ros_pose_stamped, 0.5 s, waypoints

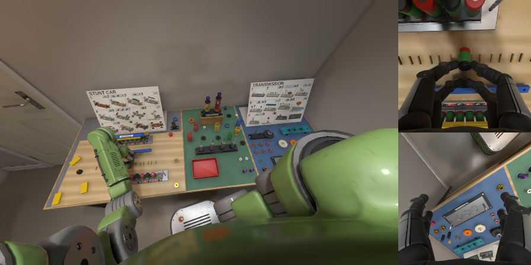R 112 -565 178, 0 0 -100, 68 73 0, 126, tips 18 -74 147, 18 74 147, -18 74 147, -18 -74 147. L 497 290 52, 0 0 -100, 23 97 0, 18, tips 19 17 146, 18 -17 146, -18 -9 144, -18 9 144. Base. Camera 99 -21 788, 52 -16 -84, -29 -96 0
right_pose: {position: {x: 0.1119, y: -0.5654, z: 0.1781}, orientation: {x: 0.367, y: 0.930, z: 0.000, w: 0.000}}
right_gripper: {position: 0.1261}
right_thumb: {thumb_x: 0.0184, thumb_y: -0.0738, thumb_z: 0.1467}
right_index: {index_x: 0.0184, index_y: 0.0736, index_z: 0.1467}
right_middle: {middle_x: -0.0184, middle_y: 0.0736, middle_z: 0.1467}
right_ring: {ring_x: -0.0184, ring_y: -0.0737, ring_z: 0.1467}
left_pose: {position: {x: 0.4975, y: 0.2904, z: 0.0517}, orientation: {x: -0.117, y: -0.993, z: 0.001, w: 0.000}}
left_gripper: {position: 0.0178}
left_thumb: {thumb_x: 0.0186, thumb_y: 0.0165, thumb_z: 0.1465}
left_index: {index_x: 0.0184, index_y: -0.0173, index_z: 0.1465}
left_middle: {middle_x: -0.0184, middle_y: -0.0086, middle_z: 0.1437}
left_ring: {ring_x: -0.0184, ring_y: 0.0093, ring_z: 0.1437}
base: {forward: 0.0000, left: 0.0000, turn_left: 0.000}

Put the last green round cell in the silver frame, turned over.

right_pose: {position: {x: 0.1120, y: -0.5650, z: 0.1783}, orientation: {x: 0.367, y: 0.930, z: 0.000, w: 0.000}}
left_pose: {position: {x: 0.4904, y: 0.2828, z: 0.0707}, orientation: {x: -0.075, y: -0.997, z: 0.002, w: -0.020}}
left_gripper: {position: 0.0035}
left_thumb: {thumb_x: 0.0186, thumb_y: 0.0062, thumb_z: 0.1426}
left_index: {index_x: 0.0184, index_y: -0.0032, index_z: 0.1418}
left_middle: {middle_x: -0.0184, middle_y: -0.0033, middle_z: 0.1416}
left_ring: {ring_x: -0.0184, ring_y: 0.0043, ring_z: 0.1416}
base: {forward: 0.0002, left: -0.0006, turn_left: 0.000}
